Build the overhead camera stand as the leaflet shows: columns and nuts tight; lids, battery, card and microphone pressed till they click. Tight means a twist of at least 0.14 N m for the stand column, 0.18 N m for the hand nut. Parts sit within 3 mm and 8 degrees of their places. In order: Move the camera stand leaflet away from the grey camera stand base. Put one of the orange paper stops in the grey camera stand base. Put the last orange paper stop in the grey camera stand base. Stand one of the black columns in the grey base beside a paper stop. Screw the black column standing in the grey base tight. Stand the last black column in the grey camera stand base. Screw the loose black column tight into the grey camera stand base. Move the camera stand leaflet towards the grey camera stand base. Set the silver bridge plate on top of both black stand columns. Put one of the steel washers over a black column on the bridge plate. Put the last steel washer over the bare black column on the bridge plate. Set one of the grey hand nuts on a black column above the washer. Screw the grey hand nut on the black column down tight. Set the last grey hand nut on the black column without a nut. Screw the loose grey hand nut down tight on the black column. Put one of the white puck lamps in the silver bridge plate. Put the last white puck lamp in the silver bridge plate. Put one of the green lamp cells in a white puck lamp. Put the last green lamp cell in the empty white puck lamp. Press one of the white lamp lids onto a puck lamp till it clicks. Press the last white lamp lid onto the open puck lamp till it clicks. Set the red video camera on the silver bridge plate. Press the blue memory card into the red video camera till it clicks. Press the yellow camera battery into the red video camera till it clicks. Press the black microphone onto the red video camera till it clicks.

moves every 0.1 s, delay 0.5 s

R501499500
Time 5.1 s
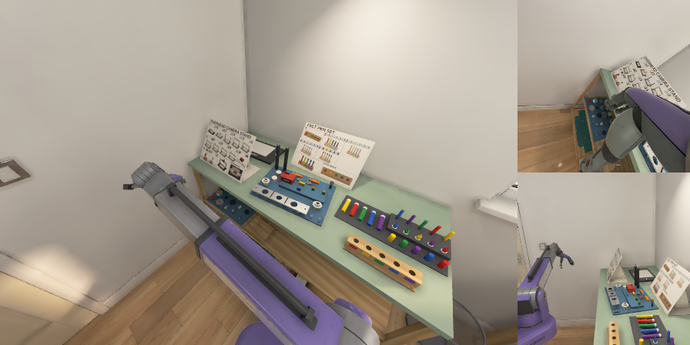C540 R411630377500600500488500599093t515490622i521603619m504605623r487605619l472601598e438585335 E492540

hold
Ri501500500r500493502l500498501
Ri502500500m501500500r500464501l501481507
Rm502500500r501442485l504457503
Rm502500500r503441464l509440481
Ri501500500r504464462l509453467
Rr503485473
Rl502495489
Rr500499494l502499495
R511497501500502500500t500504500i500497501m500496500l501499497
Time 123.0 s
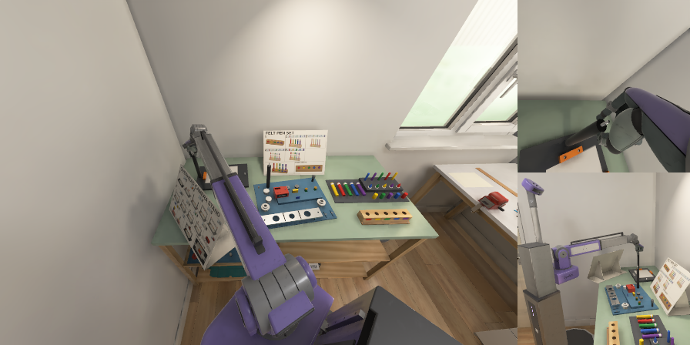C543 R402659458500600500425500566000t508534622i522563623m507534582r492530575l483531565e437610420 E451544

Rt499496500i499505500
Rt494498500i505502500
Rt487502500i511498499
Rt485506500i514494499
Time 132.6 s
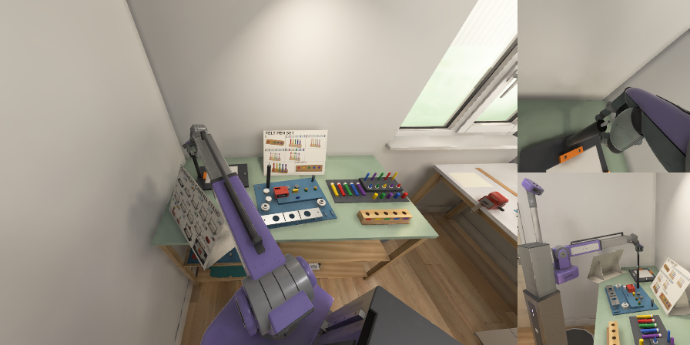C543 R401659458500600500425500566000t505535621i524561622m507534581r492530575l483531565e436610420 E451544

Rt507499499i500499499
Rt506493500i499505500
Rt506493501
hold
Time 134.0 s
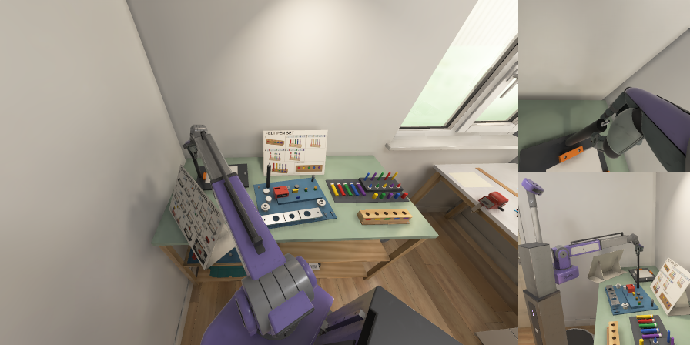C543 R402659458500600500425500566010t516527622i515568623m507534582r492530575l483531565e436610420 E451544

R500477499
R500488499
hold
hold
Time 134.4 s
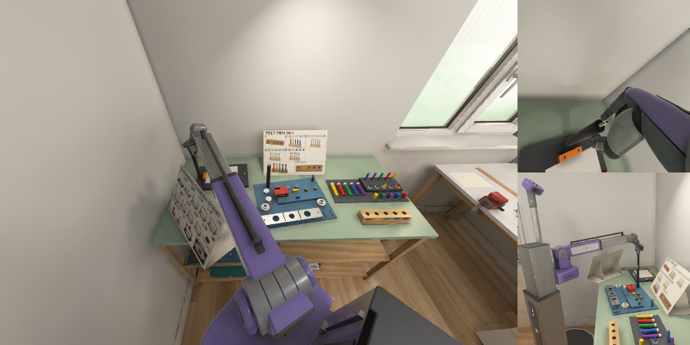C543 R402657458500600500425500566013t515525622i515570623m506536586r491532579l482532570e436608420 E451544

hold
Rt500499500i500502500
Rt500493501i501509500m500505509
Rt500482502i502519499m499517525
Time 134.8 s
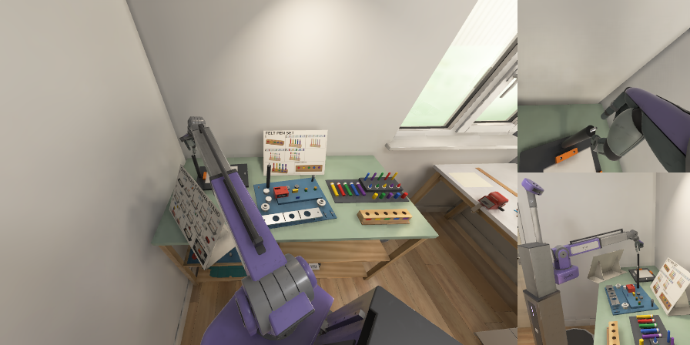C543 R401649458500600500425500566016t515523622i515572623m506536587r491532579l482532570e436601420 E451544

Rt500475501i504524497m499546534
Rt500475499i507522496m501555526
Rm501543510
Ri504506498m501526500
Rm501513499
Ri501501500
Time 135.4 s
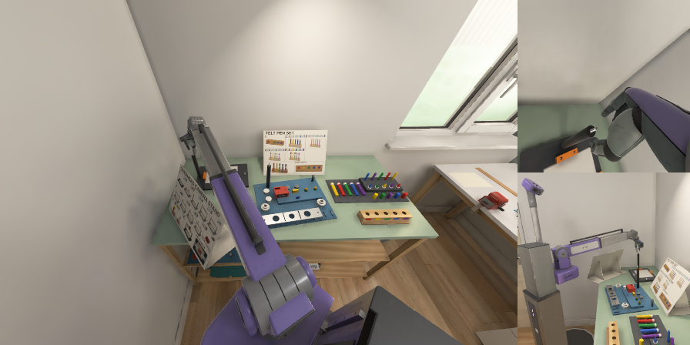C543 R401649458500600500425500566031t515515623i516581623m505542598r491532579l482532570e436601420 E451544

R501501499t500502500i500498501m500495500
R501506499t500505500i500496502m500495500
R501511500m500496500
R501515500t500504500m500495500
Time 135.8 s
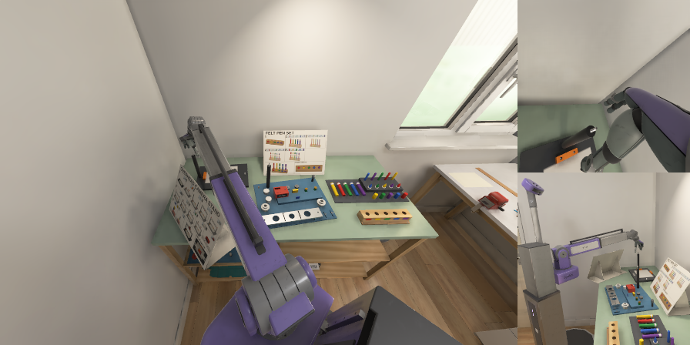C543 R401649458500600500425500566093t515491622i523603619m506599623r491532579l482532570e436601420 E451544

R501516499t500504500i500497501
R501515499t500504500i500496501m500496500
R501513499t500504500i500496501m500495500
R501511499t500504500i500496501
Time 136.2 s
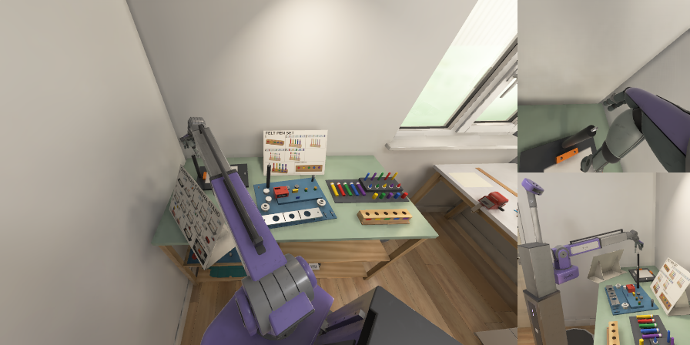C543 R401650458500600500425500566093t515493622i523601620m506600623r491532579l482532570e436602420 E451544

R501508499t500504500i500498501m500495500
Rt500504500i500498501m500495500
R501500500t500504500i500496501m500495500
Rt500504500i500495501m500495500
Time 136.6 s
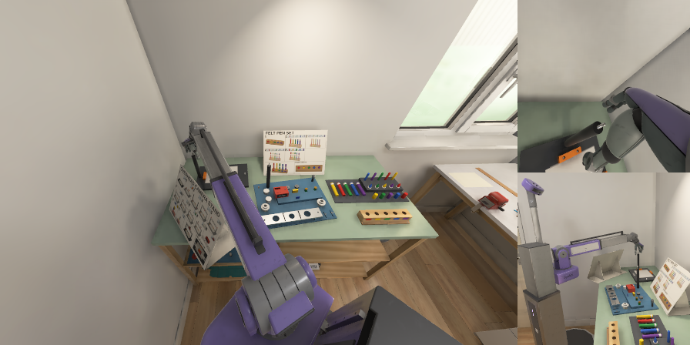C543 R401657458500600500425500566083t515498622i523597621m506595623r491532579l482532570e436608420 E451544

Rt500503500i500495501m500495500
Rt500503500i500496500m500495500
Rt500503500m500495500
Rt500503500i500496500m500495500
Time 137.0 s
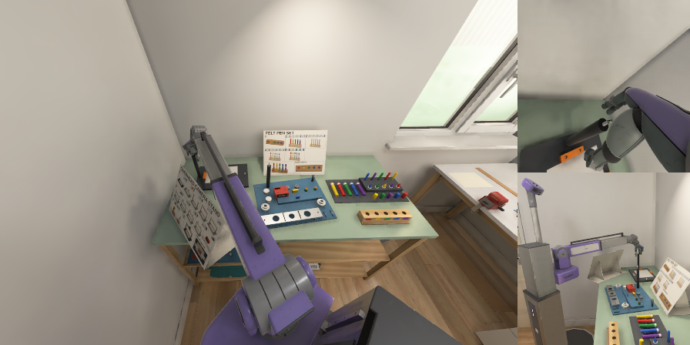C543 R401661458500600500425500566074t515503622i523594622m506589623r491532579l482532570e436611420 E451544

Rt500503500i500494500m500494500
Rt500504500i500494500m500494500
Rt500504500i500495500m500494500
Rt500504500i500495500m500494500
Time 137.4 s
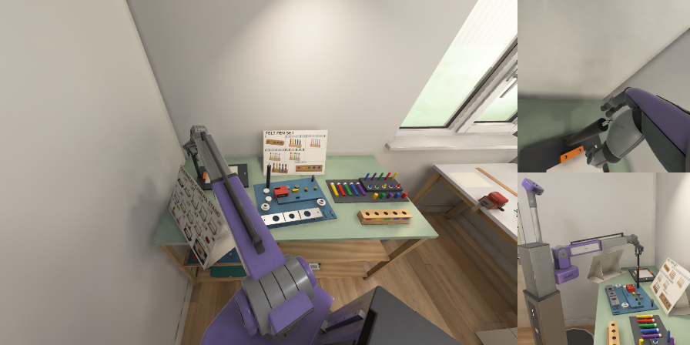C543 R401661458500600500425500566063t515507622i523587623m506583623r491532579l482532570e436612420 E451544

Rt500504500i500495500m500494500
Rt500504500i500495500m500494500
Rt500504500i500495500m500494500
Rt500504500i500495500m500494500
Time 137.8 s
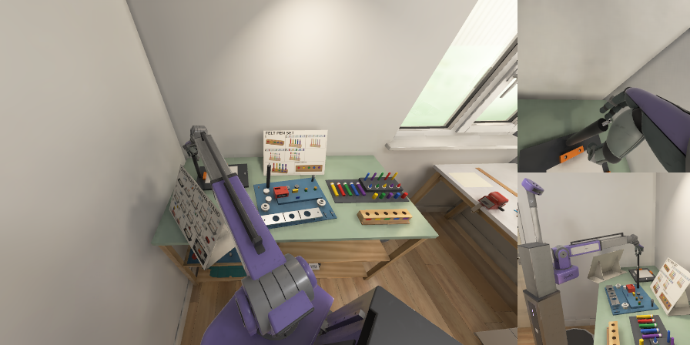C543 R401661458500600500425500566052t515511622i523581623m506576623r491532579l482532570e436612420 E451544

Rt500505500i500495500m500494500
Rt500505500i500495500m500494500
Rt500506500i500495500m500494500
Rt500506500i500495500m500500499
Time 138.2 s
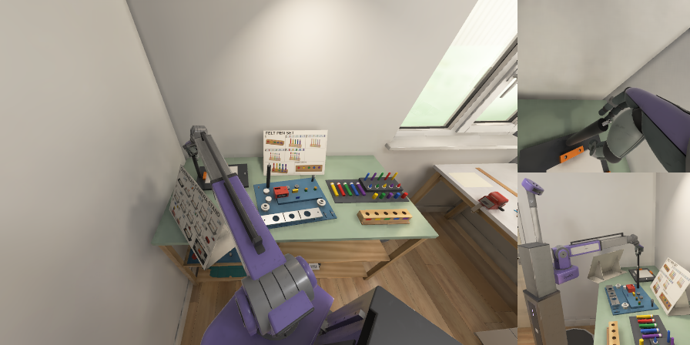C543 R401661458500600500425500566041t515516622i523575623m506568623r491532579l482532570e436612420 E451544

Rt500506500i500495500
Rt500506500i500495500m500500499
Rt499506499i500495499
Rt499506500i501500500
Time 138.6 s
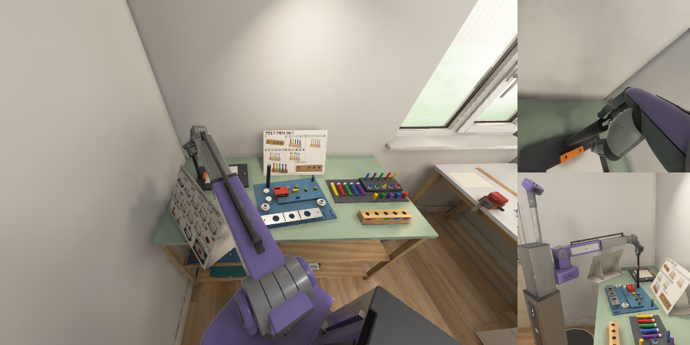C543 R401661458500600500425500566029t515521622i523569623m506562624r491532579l482532570e436612420 E451544

Rt501510497i499495499m500495498r500499498l500500499
Rt502520492i498489497m499489495r500499496l501499497
Rt503522490i498486496m499487494l501499496
Rt503520492i498488497m499489495r500499496l502499496
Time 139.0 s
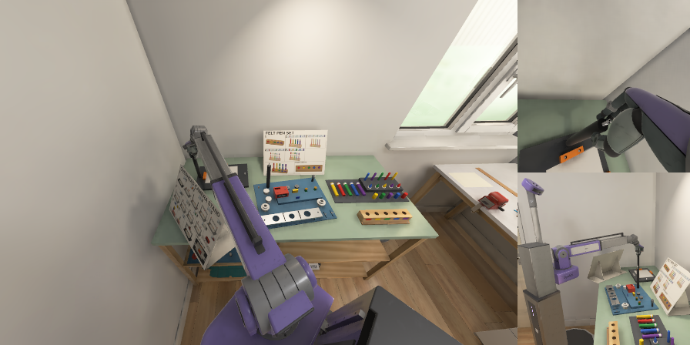C543 R401661458500600500425500566019t516528622i523563623m506562623r491532579l482532570e436612420 E451544

Rr500499496l501499496
Rr500499496l501499496
Rr500499496l501499496
Rm500491496r500499496l501500496
Rr500499496
Rr500499496l500500498
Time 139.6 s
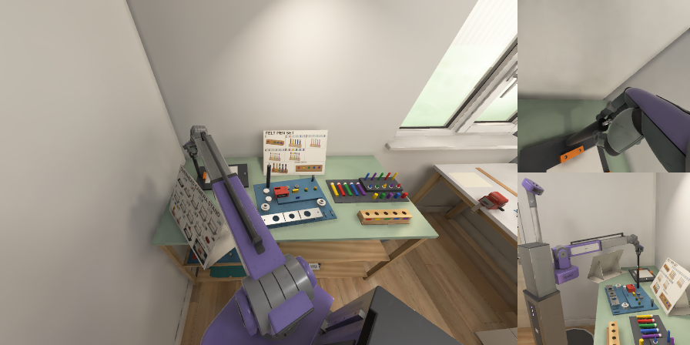C543 R401661458500600500425500566015t515532622i524562623m506560622r491531575l483531566e436612420 E451544

Rr500499496l500500498
R501498499500505500500
R501498499500511500500r500500496l500501499
R501498499500514500500
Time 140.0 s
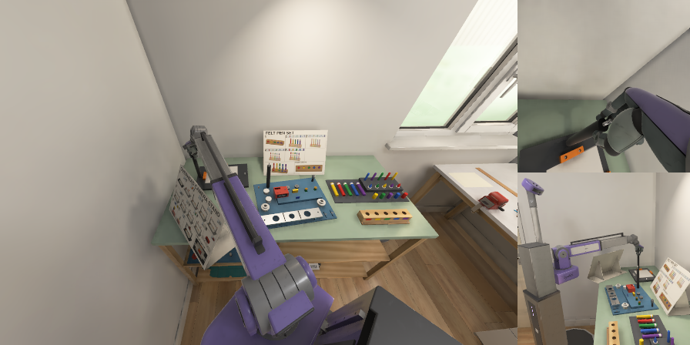C543 R401661458500600500425500566015t515531622i523562623m505560622r492529570l484530560e436612420 E451544

R501498499501515500500t505522491i498488497m500490495r500500497
R501498499501513499500t506524489i498487496m500488494
R501498499500511500500t508527488i498486496m500486494
R502498500500510500500t509528487i497485495m499484493r500501498
R502498500500510500500
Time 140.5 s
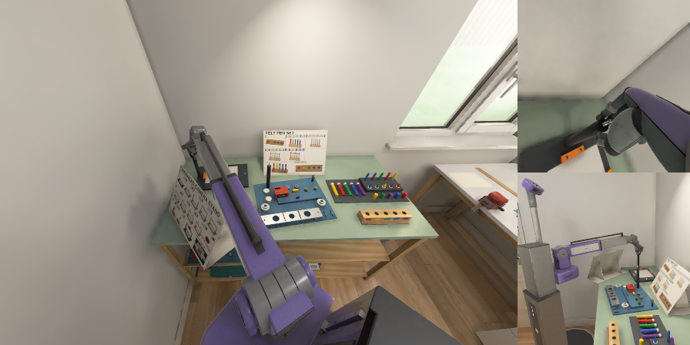C543 R401661458500600500430500571015t514531622i523561623m505560622r492528566l484531557e435612419 E451544

R501498499500508499500m499485493
R501498499500505499500
R501498500500504500500t511528487i497484495
R501498500500504500500
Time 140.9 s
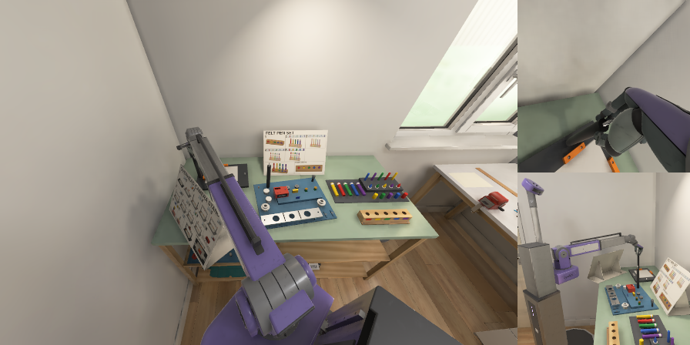C543 R401661458500600500444500583014t512532622i524561623m506561623r492528565l483531556e433612415 E451544

R501498499500504500500
R501498499500504500500
R501498499500504500500
R501498499500503500500t513528486
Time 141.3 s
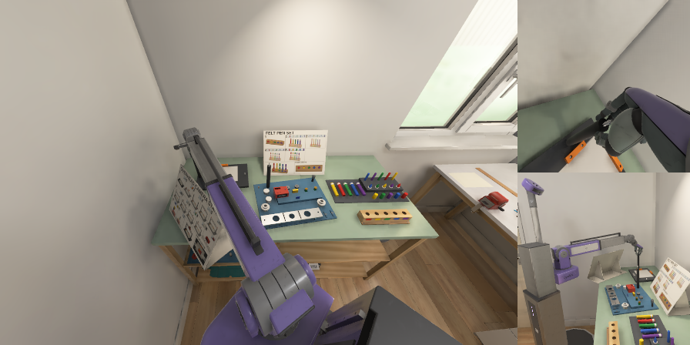C543 R402661458500600500453500588013t511532621i524561622m505560622r492529564l483531556e431611413 E451544

R501498499500503500500
R501498500500504500500
R501499499500499500500t514528486i495483494
hold
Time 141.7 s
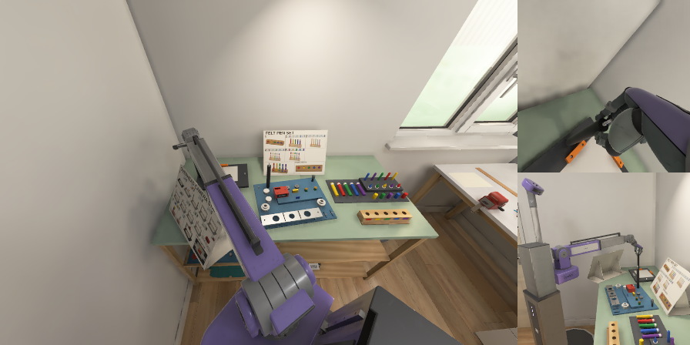C543 R402661458500600500458500591013t511532621i525560622m505560622r492529564l483531556e430612413 E451544

hold
hold
hold
Rt508515495i498491498m500493497r500500499
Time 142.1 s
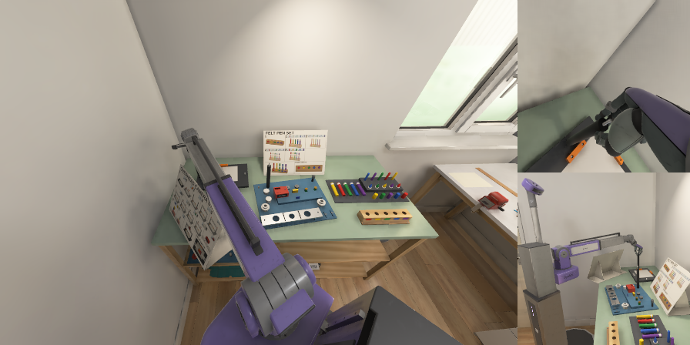C543 R402661458500600500462500592013t512533621i525560622m505560622r492529564l483531556e429612412 E451544

Rt500499500i500499500m501500500r500500499l501500500
Ri500501500m500501500r499500500l500500499
Rr499500500l499500500
Rt501500500i500501500m500501500r500500499l500500501
Rt501499500i500501500m500501500r501500500
Rt501495500i500507500m500505500r500500501
Rt502492500i499508499m500510500r500500505l500499505
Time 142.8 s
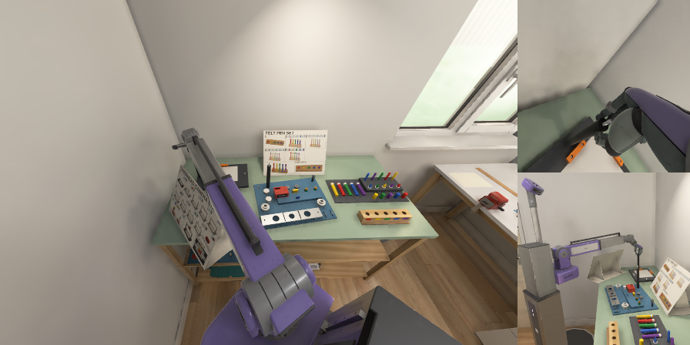C543 R401661458500600500459500591016t511531622i525562623m505561623r492529564l483531556e429612413 E451544

Rt502492500i499510499m501511500r499501509l500500510
Rt502496500i499505499m501506500l500500506
Ri500501500r500502506l500500505
Rr500501503l499501506
Rr500501503l499502506
Rr500501502l500501502
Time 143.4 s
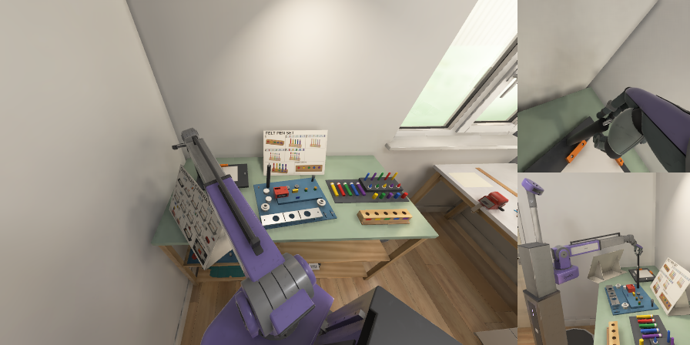C543 R401661458500600500459500591027t513526622i524569624m505567623r492529566l483531557e429612413 E451544

Rl500501502
hold
hold
R501486500
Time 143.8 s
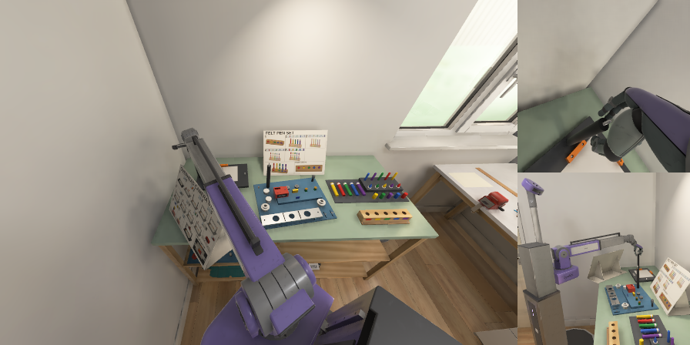C543 R402661458500600500459500591036t515522622i524573623m506573623r492531575l482531566e429612413 E451544

R501472500
R501464499
R501467499
R500478499
hold
